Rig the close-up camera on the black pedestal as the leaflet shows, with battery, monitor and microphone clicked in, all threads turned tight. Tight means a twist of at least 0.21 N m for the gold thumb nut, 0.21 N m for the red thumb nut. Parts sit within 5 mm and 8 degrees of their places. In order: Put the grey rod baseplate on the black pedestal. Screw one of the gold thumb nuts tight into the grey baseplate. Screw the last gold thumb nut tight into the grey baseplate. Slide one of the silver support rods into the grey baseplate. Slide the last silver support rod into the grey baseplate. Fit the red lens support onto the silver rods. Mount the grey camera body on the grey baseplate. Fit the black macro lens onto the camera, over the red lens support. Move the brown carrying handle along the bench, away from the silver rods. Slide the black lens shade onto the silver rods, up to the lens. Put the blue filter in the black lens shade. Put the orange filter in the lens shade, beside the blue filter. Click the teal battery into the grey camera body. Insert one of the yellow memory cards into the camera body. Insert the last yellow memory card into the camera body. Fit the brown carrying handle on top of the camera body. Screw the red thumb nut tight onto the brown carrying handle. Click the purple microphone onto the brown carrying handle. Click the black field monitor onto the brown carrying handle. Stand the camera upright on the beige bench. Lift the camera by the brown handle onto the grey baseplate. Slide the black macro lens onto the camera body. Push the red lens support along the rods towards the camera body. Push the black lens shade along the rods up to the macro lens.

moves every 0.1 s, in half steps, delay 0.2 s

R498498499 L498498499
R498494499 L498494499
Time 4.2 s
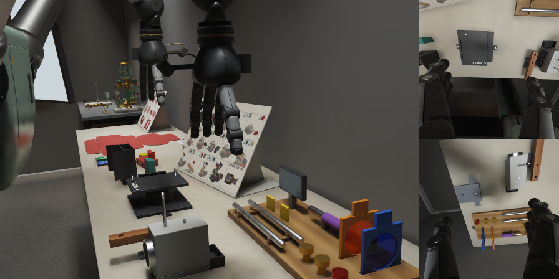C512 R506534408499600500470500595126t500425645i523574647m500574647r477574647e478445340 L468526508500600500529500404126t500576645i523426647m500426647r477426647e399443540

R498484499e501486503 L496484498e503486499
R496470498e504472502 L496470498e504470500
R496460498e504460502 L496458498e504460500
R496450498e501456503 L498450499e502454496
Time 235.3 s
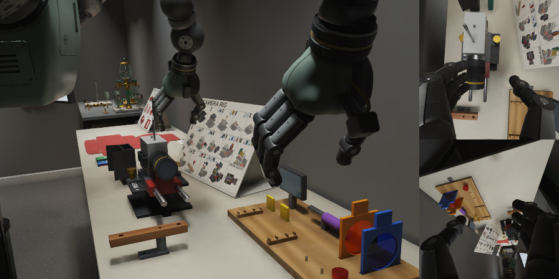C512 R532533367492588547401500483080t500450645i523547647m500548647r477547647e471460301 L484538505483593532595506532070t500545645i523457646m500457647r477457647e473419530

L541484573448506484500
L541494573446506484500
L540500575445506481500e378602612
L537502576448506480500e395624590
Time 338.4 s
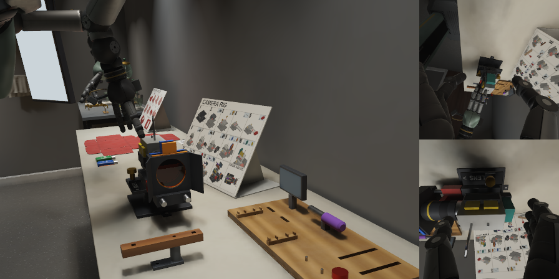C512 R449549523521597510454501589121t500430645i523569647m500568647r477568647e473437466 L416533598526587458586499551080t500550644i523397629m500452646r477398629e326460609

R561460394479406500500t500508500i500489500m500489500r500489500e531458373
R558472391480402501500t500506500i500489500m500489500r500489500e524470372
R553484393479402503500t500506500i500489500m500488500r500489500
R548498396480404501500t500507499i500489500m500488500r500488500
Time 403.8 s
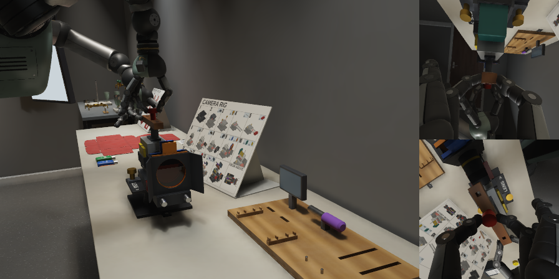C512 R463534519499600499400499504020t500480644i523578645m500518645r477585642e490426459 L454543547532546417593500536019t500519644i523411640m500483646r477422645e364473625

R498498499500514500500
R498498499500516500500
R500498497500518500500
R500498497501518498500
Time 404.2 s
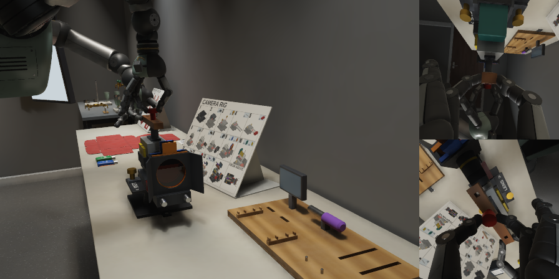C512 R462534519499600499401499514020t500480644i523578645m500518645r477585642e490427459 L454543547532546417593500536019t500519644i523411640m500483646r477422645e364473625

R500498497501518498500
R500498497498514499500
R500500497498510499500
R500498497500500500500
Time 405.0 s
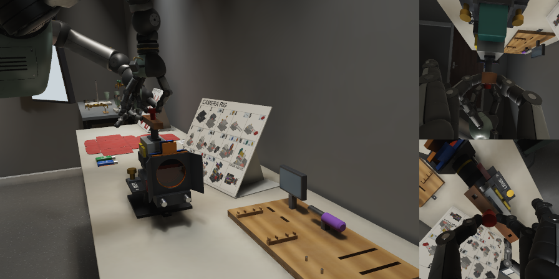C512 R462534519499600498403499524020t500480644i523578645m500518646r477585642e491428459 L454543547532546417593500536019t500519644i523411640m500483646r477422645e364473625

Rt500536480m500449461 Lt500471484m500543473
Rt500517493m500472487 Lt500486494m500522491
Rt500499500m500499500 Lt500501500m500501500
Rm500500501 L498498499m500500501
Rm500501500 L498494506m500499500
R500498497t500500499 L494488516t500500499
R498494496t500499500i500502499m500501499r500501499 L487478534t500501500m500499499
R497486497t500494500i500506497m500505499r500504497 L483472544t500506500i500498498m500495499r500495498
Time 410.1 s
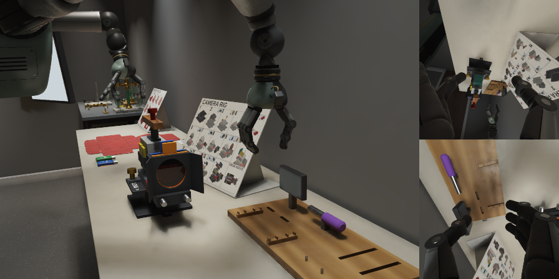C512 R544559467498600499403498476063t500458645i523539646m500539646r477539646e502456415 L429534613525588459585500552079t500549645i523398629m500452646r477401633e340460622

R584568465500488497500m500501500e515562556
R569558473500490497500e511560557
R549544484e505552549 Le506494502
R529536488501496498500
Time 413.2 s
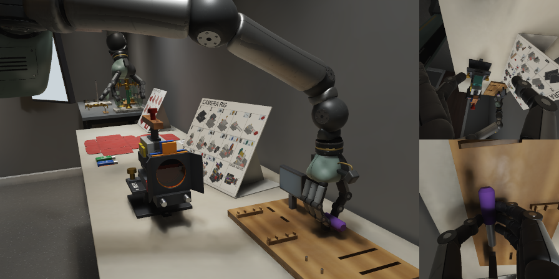C512 R568593457499600501406500466017t500483643i523517646m500518646r477515645e505484434 L429534614525588459586500552079t500549645i523398629m500452646r477401633e340460622

hold
hold
R497496497
R498488499
R498476499
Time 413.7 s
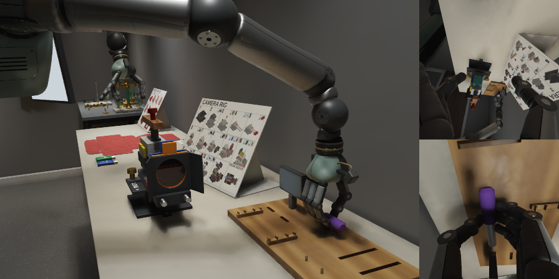C512 R567593457499600501406500467017t500484643i523517646m500518646r477515645e505484434 L429534614525588459586500552079t500549645i523398629m500452646r477401633e340460622

R496462499
R490450502
R482444508
R466440521 L497498497
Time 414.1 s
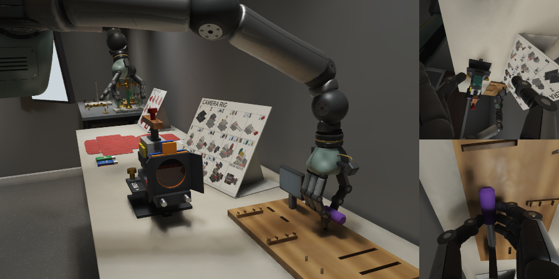C512 R567586458500600501406500467017t500484643i523517646m500518646r477515645e506479430 L429534614525588459586500552079t500549645i523398629m500452646r477401633e340460622

R451440532
R435444544
R420444555500500503500
R413444560
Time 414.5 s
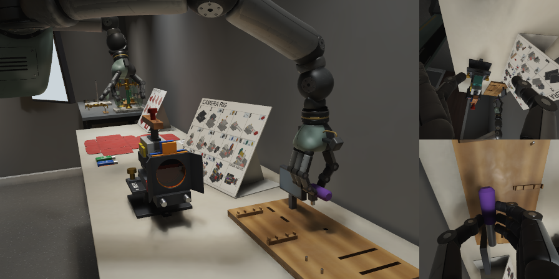C512 R555572467500600501406500467017t500484643i523517646m500518646r477515645e505470421 L429534613525588459586500552079t500549645i523398629m500452646r477401633e340460622

R413444560e497468497
R411444563e499468507
R409444564e500460521
R415446564500500503500e501458533
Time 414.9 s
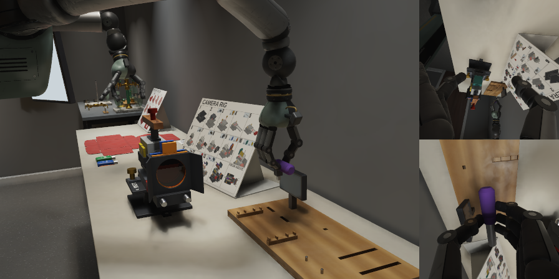C512 R538561479499600501406500466017t500484643i523517646m500518646r477515645e504463418 L429534614525588459586500552079t500549645i523398629m500452646r477401633e340460622

R415448570e499450544
R421450575e498452554
R424448577502500501500
R426450582e494462564
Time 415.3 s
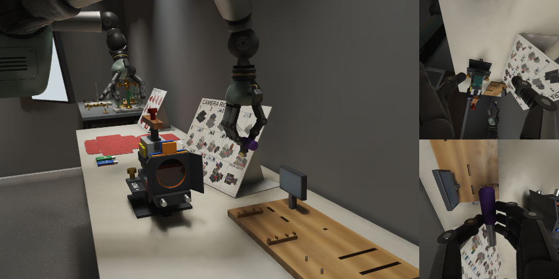C512 R518549496499600501406499467017t500484643i523517646m500518646r477515645e504452427 L429534614525588459586500552079t500549645i523398629m500452646r477401633e340460622

R426450582e489456573
R425452580502500501500e487462573
R421454575e481460571
R414456568t500535478i500476490r500478490e475456571
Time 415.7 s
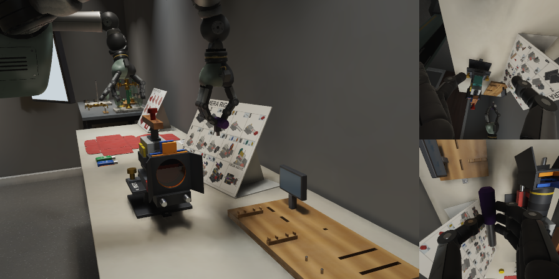C512 R504539512498600501406499467017t500484643i523517646m500518646r477515645e502444441 L429534614525588459586500552079t500549645i523398629m500452646r477401633e340460622

R410462557e475468568
R401464552499502502500e475476566
R393466547e471478567
R395468544499500502500e461464566
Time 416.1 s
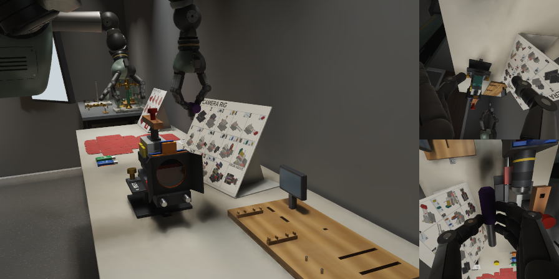C512 R481530528498600500405498468017t500483643i523517646m500517646r477515645e496435456 L429534614525588459586500552079t500549645i523398629m500452646r477401633e340460622

R401472538e458466564
R414478531499500502500e465480555
R434488524e475494544
R457496516499500502500
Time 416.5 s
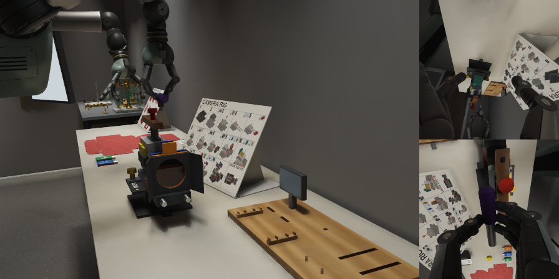C512 R463525535498600499405497468017t500483643i523517646m500517646r477515645e488429469 L429534614525588459586500552079t500549645i523398629m500452646r477401633e340460622

R475502507
R489506501
R497508497502500501500
R500506497
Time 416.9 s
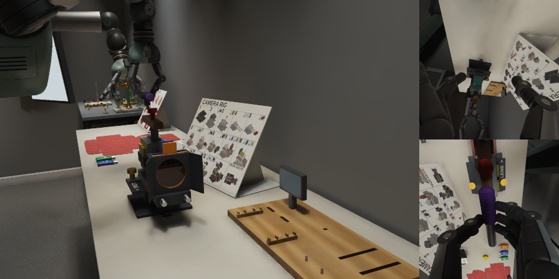C512 R456525538497600498405497468017t500483643i523517646m500517646r477515645e485429474 L429534614525588459586500552079t500549645i523398629m500452646r477401633e340460622

hold
R498500496
hold
hold
hold
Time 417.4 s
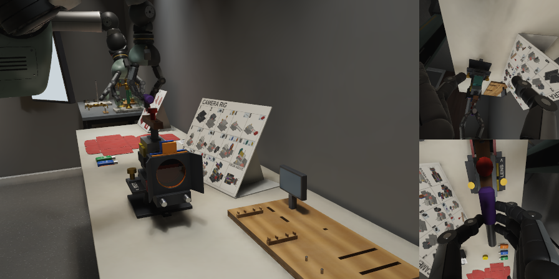C512 R456527538497600498405496468017t500483643i523517646m500517646r477515645e486430474 L429534614525588459586500552079t500549645i523398629m500452646r477401633e340460622

hold
hold
R500498494
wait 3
R501500496t500535479i500476489m500474488
R501500496499500502500
R500502494499500504500
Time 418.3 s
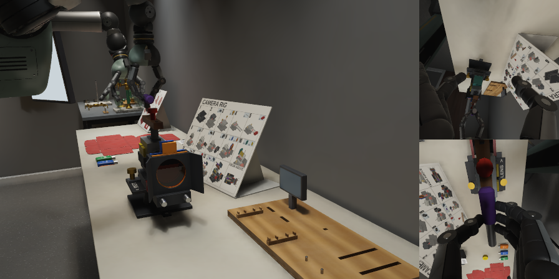C512 R456527538497600498405496468017t500483643i523517646m500517646r477515645e486430474 L429534614525588459586500552079t500549645i523398629m500452646r477401633e340460622

R500506494499500504500
R500508494
R500508497499500502500
R498508499
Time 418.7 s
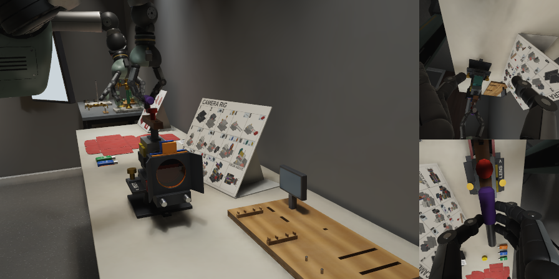C512 R457528538494600497406494468017t500483643i523517646m500517646r477514645e487431473 L429534614525588459586500552079t500549645i523398629m500452646r477401633e340460622

R497506497
R498504496
hold
R500502494
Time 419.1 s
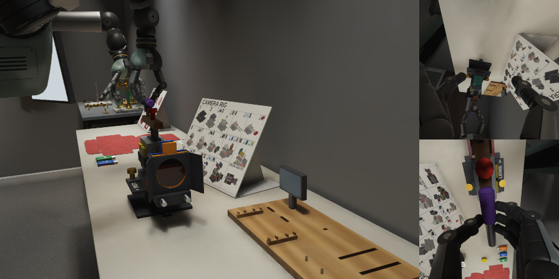C512 R456530538494600497406493468017t500483643i523517646m500517646r477514645e487432474 L429534614525588459586500552079t500549645i523398629m500452646r477401633e340460622

R498506496
R500508497
R500506497
R498504496
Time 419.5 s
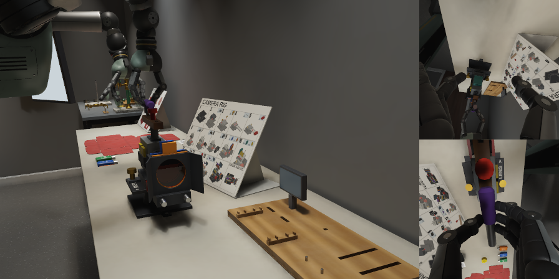C512 R456531538494600497406493468017t500483643i523517646m500517646r477514645e487433475 L429534614525588459586500552079t500549645i523398629m500452646r477401633e340460622

hold
hold
hold
R500502497
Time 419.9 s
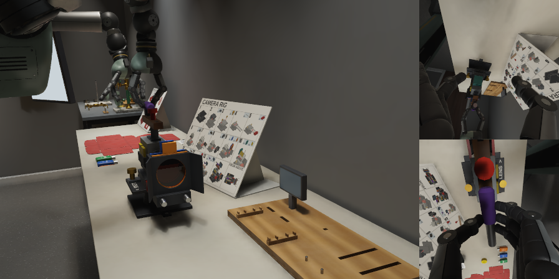C512 R456532538494600497406493468017t500483643i523517646m500517646r477514645e487434475 L429534614525588459586500552079t500549645i523398629m500452646r477401633e340460622

R500508497
R500514497
R500520497
R500526497t500534480r500478489
R500528497t500537476i500478491m500477491r500480491
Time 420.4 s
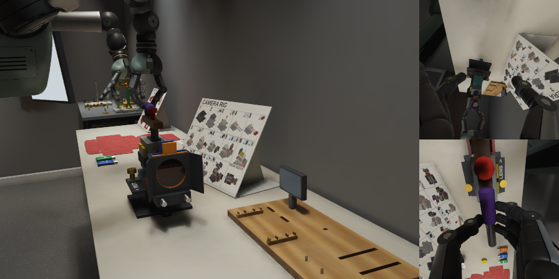C512 R456533538494600497406493468017t500483643i523517646m500517646r477514645e488435475 L429534613525588459586500552079t500549645i523398629m500452646r477401633e340460622

hold
hold
R500520494
R498512496
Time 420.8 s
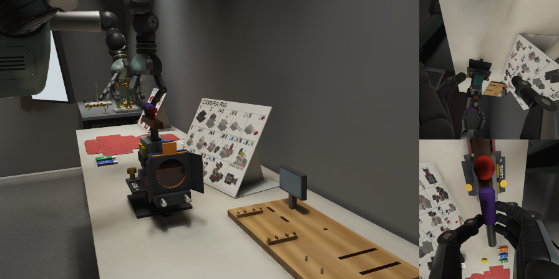C512 R456533538494600497406493468017t500484643i523517646m500518646r477515645e488435475 L429534613525588459586500552079t500549645i523398629m500452646r477401633e341460622

R498504496
R498496496
R498496496
hold
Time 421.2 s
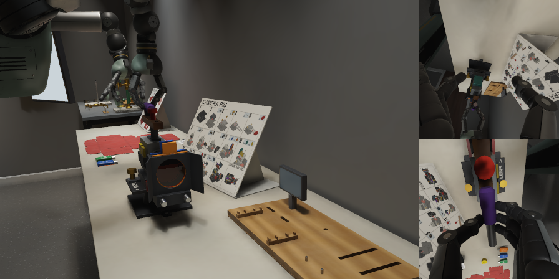C512 R456533538493600497406493468017t500484643i523517646m500518646r477515645e488435475 L429534614525588459586500552079t500549645i523398629m500452646r477401633e340460622

hold
hold
Rt500529484i500482493m500482493r500484494
Rt500511496i500494498m500493498r500494498
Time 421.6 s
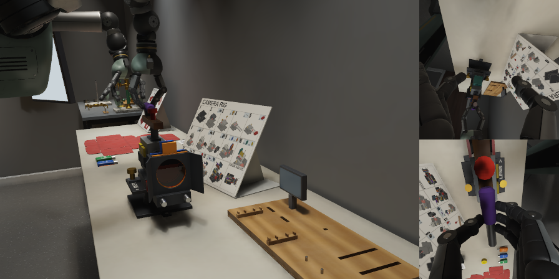C512 R456533538494600497406493468018t500483643i523518646m500518647r477515646e488435475 L429534614525588459586500552079t500549645i523398629m500452646r477401633e340460622

Rt500499500i500501500m500501500r500501500
hold
Ri500501500m500501500r500501500
Rt500500499
R500494497t500498500i500503500m500503500r500503500
R500488497t500493500i500507500m500508500r500508500
R500482497t500487501i500510500m500510500r500512500
R501474496t500485501i500512500m500511500r500514500
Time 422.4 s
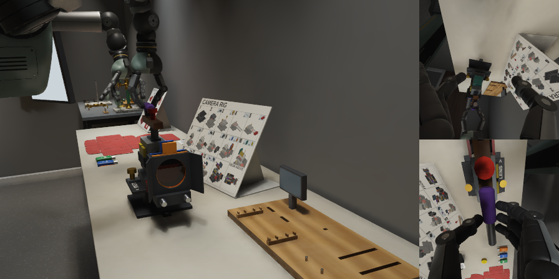C512 R457532538494600497406493468026t500479643i523522646m500522647r477519646e487434475 L429534614525588459586500552079t500549645i523398629m500452646r477401633e340460622

R512468492t500485501i500512500m500511500r500514501
R526466485t500487501i500511500m500511500r500512501
R551470475i500508500r500508500e505478464
R574476464499500502500
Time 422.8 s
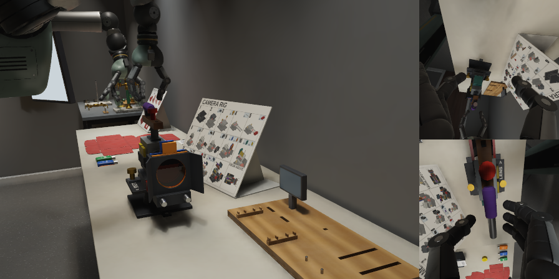C512 R459525537494600497406493468054t500464645i523535647m500535647r477535647e488430471 L429534614525588459586500552079t500549645i523398629m500452646r477401633e340460622

R597486452
R614500443500498500500r500501500
R619516437
R618530435500500497500
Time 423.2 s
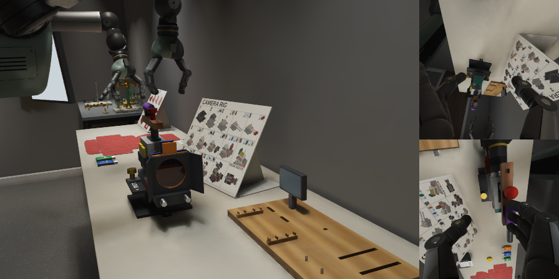C512 R483523526493600497406492467063t500459645i523540647m500540647r477539646e492429458 L429534614525588459586500552079t500549645i523398629m500452646r477401633e340460622

R610542434501500496500e521520452
R610552432502500494500e521524452
R610558432502500494500e521532457
R608560435502498494500e519538469
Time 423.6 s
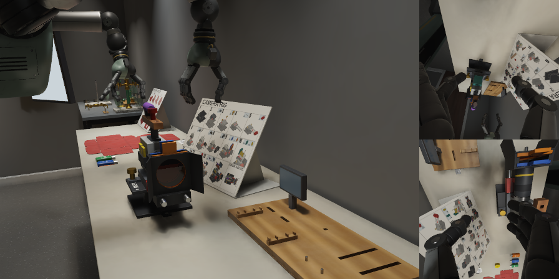C512 R505532514495600497406494467064t500459645i523540647m500540647r477540647e497433446 L429534614525588459586500552079t500549645i523398629m500452646r477401633e340460622

R611562440e522552474
R614564446501500496500e524566484
R613566450501500496500e524574494
R609564454e518568507
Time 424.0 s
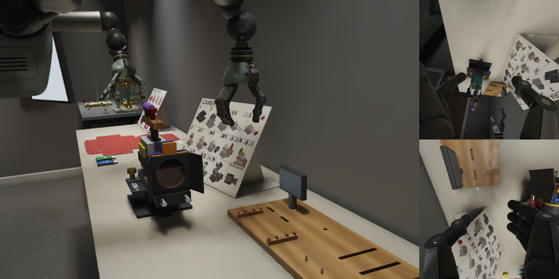C512 R530546501497600499406497466064t500459645i523540647m500540647r477540647e502444439 L429534614525588459586500552079t500549645i523398629m500452646r477401633e340460622

R592558461503500497500e514564515
R570548471e508554521
R548540481
R529532488
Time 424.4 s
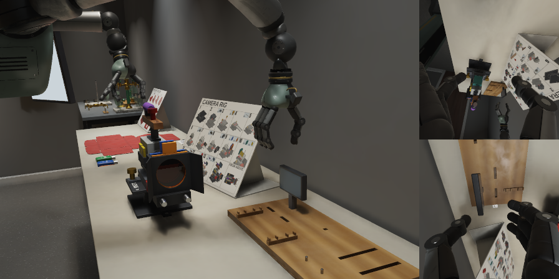C512 R551559492498600500406498466064t500459645i523540647m500540647r477540647e505458441 L429534614525588459586500552079t500549645i523398629m500452646r477401633e340460622

R511522494e503528508
R501514498e503526505
R500508497
R497506497
